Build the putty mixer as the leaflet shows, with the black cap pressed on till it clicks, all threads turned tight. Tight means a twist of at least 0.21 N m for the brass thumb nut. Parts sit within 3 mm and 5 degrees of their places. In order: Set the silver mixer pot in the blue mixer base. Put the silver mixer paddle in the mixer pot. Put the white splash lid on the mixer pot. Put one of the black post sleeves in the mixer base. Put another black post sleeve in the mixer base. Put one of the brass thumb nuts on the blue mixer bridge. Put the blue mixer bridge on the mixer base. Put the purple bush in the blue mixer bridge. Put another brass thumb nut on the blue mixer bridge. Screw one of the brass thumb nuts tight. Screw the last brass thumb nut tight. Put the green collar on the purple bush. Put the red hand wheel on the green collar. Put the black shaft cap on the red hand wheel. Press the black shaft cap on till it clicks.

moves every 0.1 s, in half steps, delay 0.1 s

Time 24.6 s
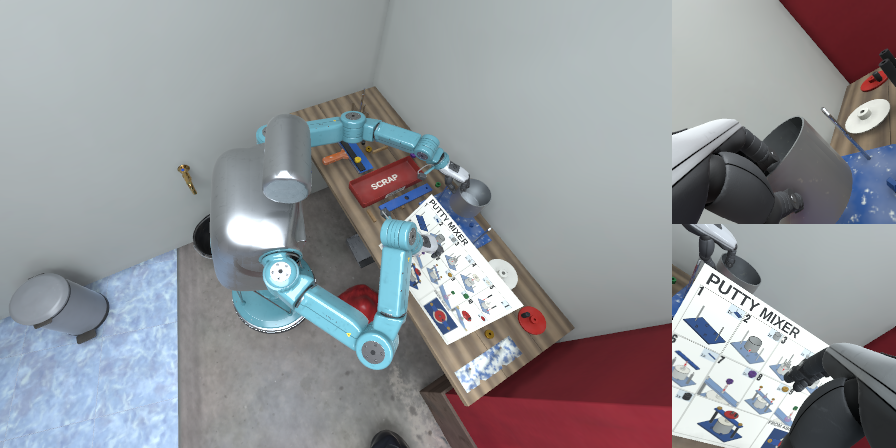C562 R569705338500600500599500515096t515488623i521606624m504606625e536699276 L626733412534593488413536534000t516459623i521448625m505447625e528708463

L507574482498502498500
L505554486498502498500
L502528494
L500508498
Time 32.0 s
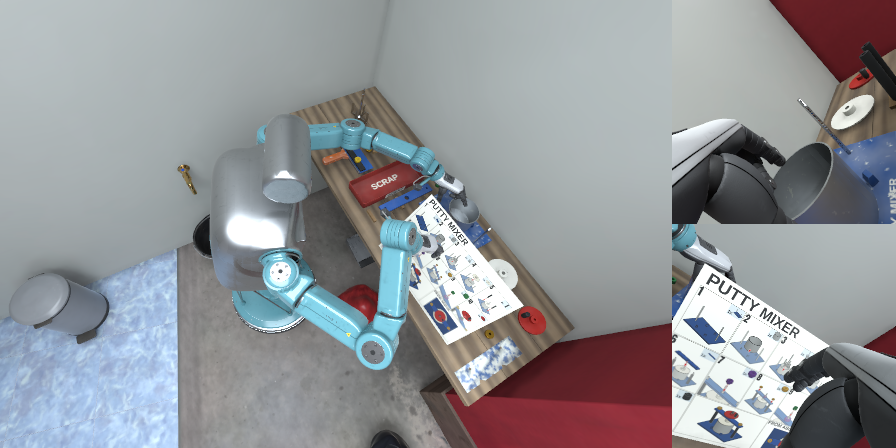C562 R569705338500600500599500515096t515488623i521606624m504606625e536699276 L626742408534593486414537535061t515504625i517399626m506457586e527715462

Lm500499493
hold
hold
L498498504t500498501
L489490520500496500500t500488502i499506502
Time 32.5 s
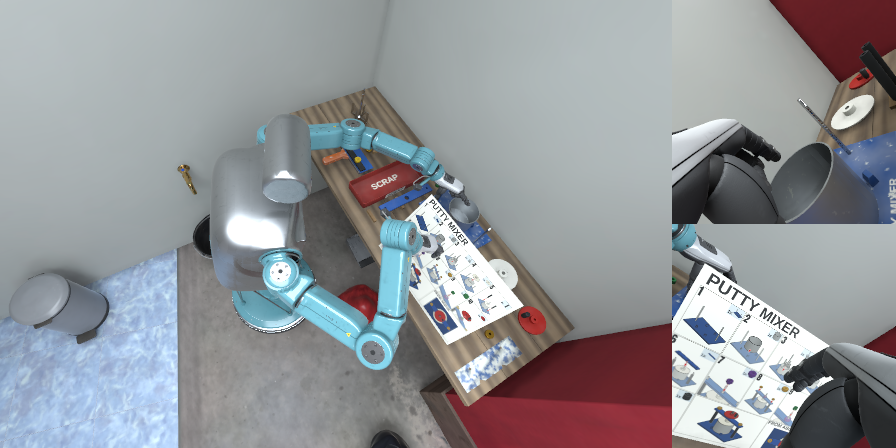C562 R569705338500600500599500515096t515488623i521606624m504606625e536699276 L626742408534593486414537535072t515512623i516394624m506456574e527715462

L478478539500490502500t500483502i499511502
L465462559502484504500i500512502
L455454572502480506500t500490500i500511500e471474567
L450454582502478506500t500491499i500509499
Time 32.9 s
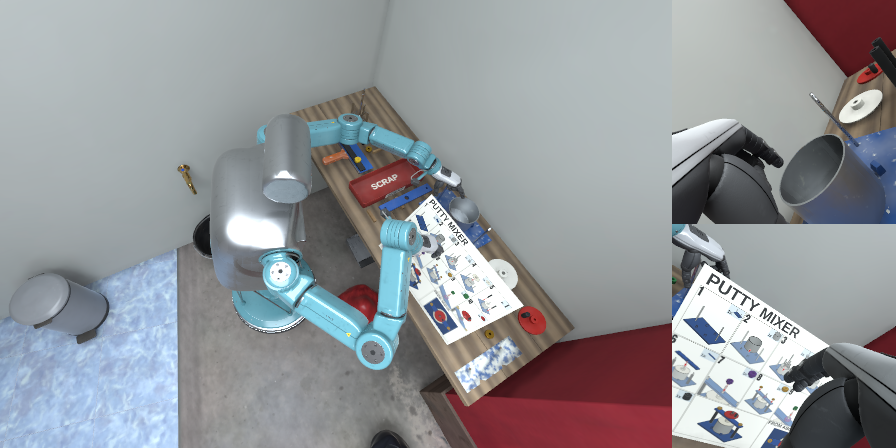C562 R569705338500600500599500515096t515488623i521606624m504606625e536699276 L621738416534593489411536529052t515497625i515405626m506456574e525714469

L448458590502476506500t500489499i500509499
L444470592502476506500t500488500i500511500
L444480594502474506500t500490500i500513500
L444488596500474508500t500496500i500507500e449488560
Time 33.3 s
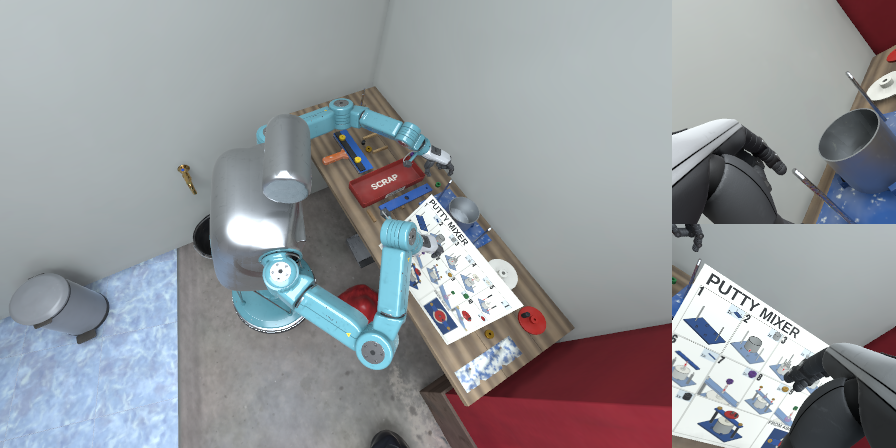C562 R569705338500600501599500515096t515488623i521606624m504606625e536699276 L610729434532595495406532514035t515486624i515417625m506456574e517710484

L444490596500474508500t502478495i503523495m500500497e447486556
L442490596500476508500t500499500i500503500m500501500e446488552
L442492596500476508500t501490498i501512498m500500499e444490548
L444492596500474508500t499509502i498491502m500500502
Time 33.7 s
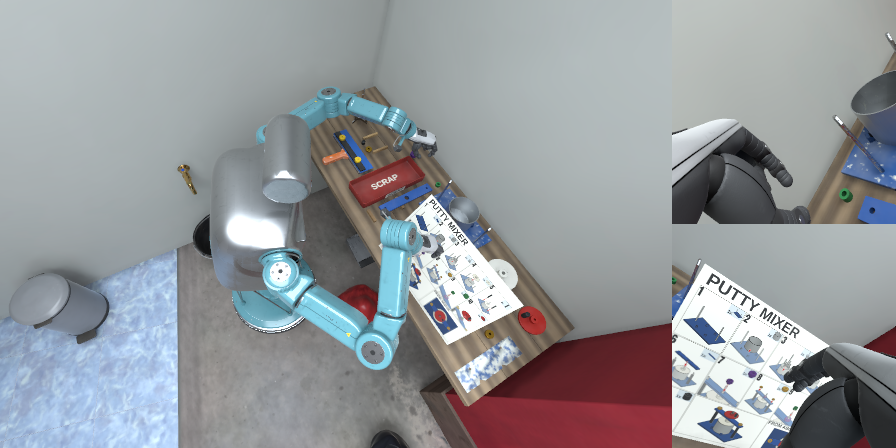C562 R569705338500600501599500515096t515488623i521606624m504606625e536699276 L598727454528596501404528497010t516470622i517435623m506456573e505708496

L444492596500474508500i499494501
L444490596500474508500m500500501
L444490596500474508500
L444490596500474506500
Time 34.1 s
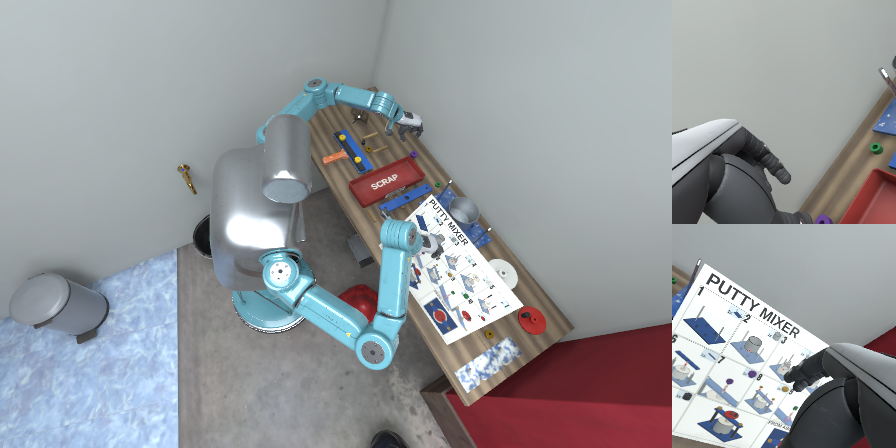C562 R569705338500600501599500515096t515488623i521606624m504606625e536699276 L586725474523597505405523479021t515478624i515428625m506456574e493707504

L444490596498474506500
L444492596498476506500
L444492598498476508500
L444490598498474508500e445486516
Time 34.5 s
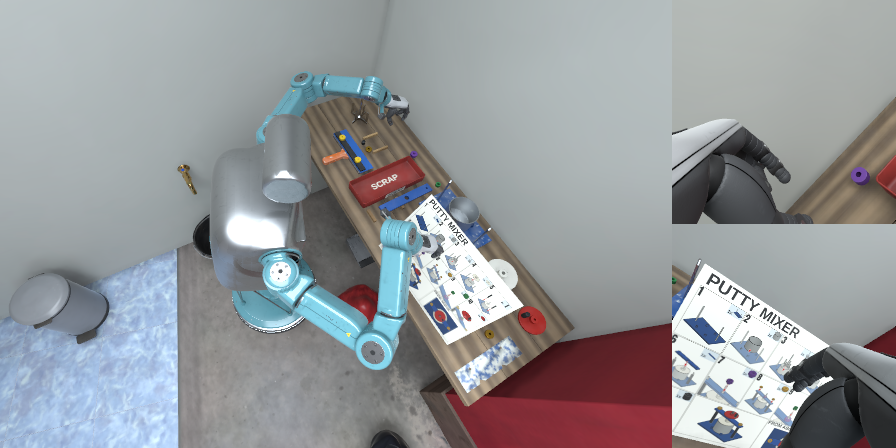C562 R569705338500600501599500515096t515488623i521606624m504606625e536699276 L574723494518598507410519462023t515479624i515427625m506457574e481705510

L444490596498474506500
L444490598498474506500
L444492598498474506500
L444492598498474506500
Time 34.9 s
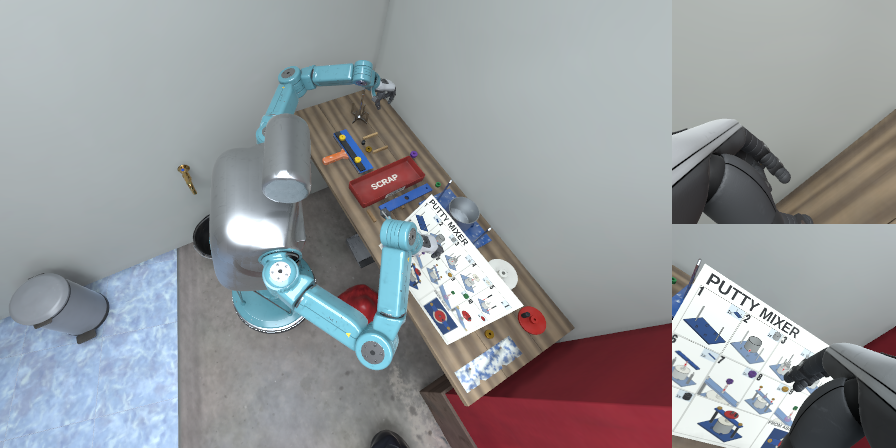C562 R569705338500600501599500515096t515488623i521606624m504606625e536699276 L562721514512599508417514445023t515479624i515427625m506457574e470703512

L444492596496474506500
L444490592496476504500
L448490586498476504500
L459494570498482504500
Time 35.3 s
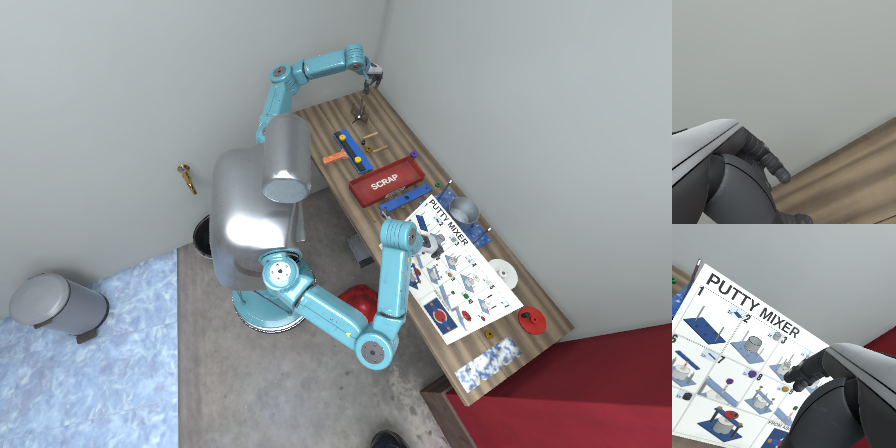C562 R569705338500600500599500515096t515488623i521606624m504606625e536699276 L550719534507600506428509431023t515479624i515427625m506457574e462703513

L472496553498486502500
L485498527
L494498510
hold
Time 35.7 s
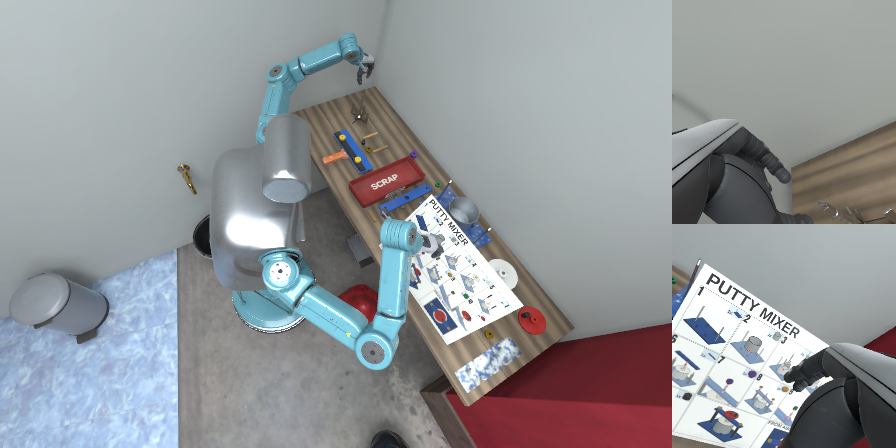C562 R569705338500600500599500515096t515488623i521606624m504606625e536699276 L544719545505600505436507424023t515479624i515427625m506457574e460702514

hold
hold
L506518494500502502500t500494500i500505500
L512536491500504502500
L512550491500504500500i500505500
